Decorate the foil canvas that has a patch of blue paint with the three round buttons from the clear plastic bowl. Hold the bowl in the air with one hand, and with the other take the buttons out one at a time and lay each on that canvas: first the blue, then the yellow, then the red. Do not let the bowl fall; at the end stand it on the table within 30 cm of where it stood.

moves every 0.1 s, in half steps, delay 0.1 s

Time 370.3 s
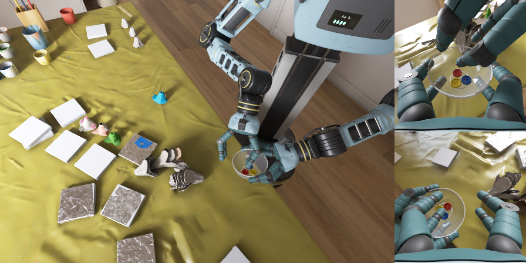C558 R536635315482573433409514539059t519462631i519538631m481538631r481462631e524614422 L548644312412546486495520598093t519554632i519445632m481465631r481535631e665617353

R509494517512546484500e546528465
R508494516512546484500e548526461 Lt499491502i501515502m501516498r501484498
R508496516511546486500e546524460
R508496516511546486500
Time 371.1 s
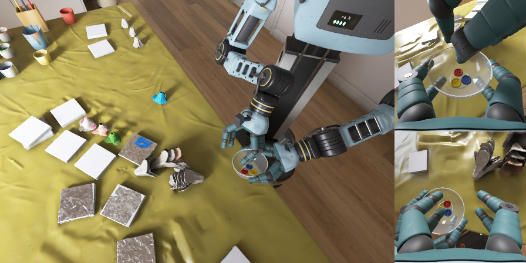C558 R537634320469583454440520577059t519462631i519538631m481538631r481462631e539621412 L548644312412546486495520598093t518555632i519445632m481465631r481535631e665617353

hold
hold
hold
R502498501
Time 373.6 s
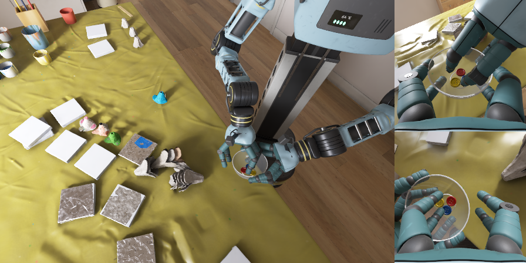C558 R540647315505583444414533540059t519462631i519538631m481538631r481460631e532618421 L548644312412546486495520598093t518555632i519445632m481465631r481535632e665617353

R494496508505500509500r500503500
R497488508
R497474508502504504500r500503500
R494454508500514503500r500503499
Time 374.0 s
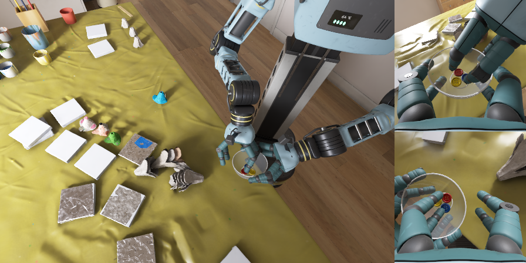C558 R538645316502584446414529541059t519462631i519538631m481538631r481462631e531618420 L548644312412546486495520598093t518555632i519445632m481465631r481535632e665617353

R494444508502526504500r500501500
R498450509502536507500
R503460510503544510500r500499500e524512473
R506470512503550512500e529514472
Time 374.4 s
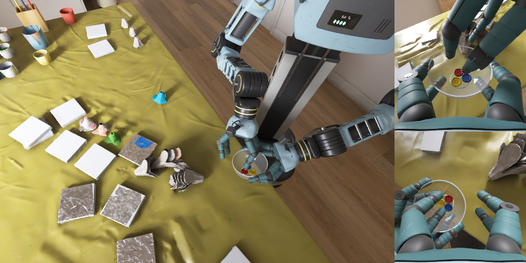C558 R537638317491584447420526554059t519462631i519538631m481538631r481463631e534619418 L548644312412546486495520598093t518555632i519445632m481465631r481535632e665617353

R506474512503552512500
R506474512503554512500
R506478512503544510500e552516467
R507484508502530507500e549514477
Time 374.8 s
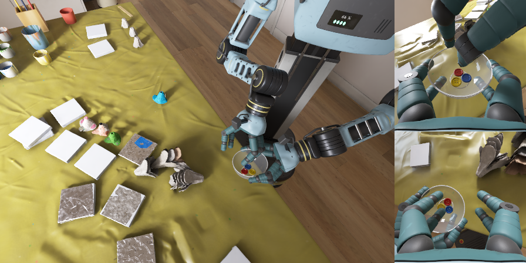C558 R538634319472584454437520575059t519462631i519538631m481538631r481462631e540621413 L548644312412546486495520598093t518555632i519445632m481465631r481535632e665617353

Re538510487
R503496502500506503500
hold
hold
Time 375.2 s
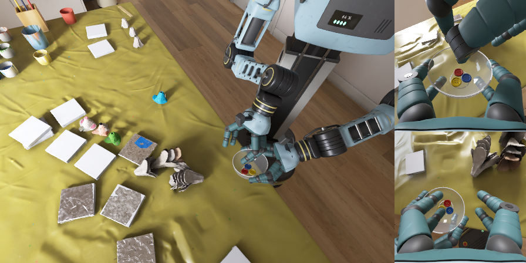C558 R538633320468584456442519579059t519462631i519538631m481538631r481462631e544622411 L548644312412546486495520598093t518555632i519445632m481465631r481535632e665617353

hold
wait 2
R507532498501510498500
R512562494504518495500e550510504
R513572493e555510505
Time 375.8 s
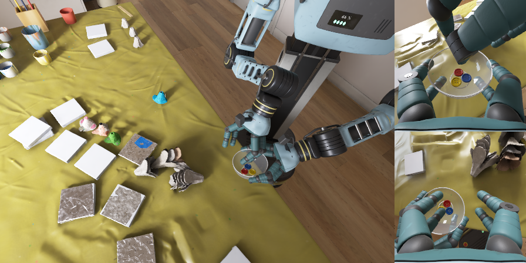C558 R538637319467584458445519581059t519462631i519538631m481538631r481462631e546623411 L548644312412546486495520598093t518555632i519445632m481465631r481535632e665617353

R513560493
R508538496
R505524497498502499500
hold
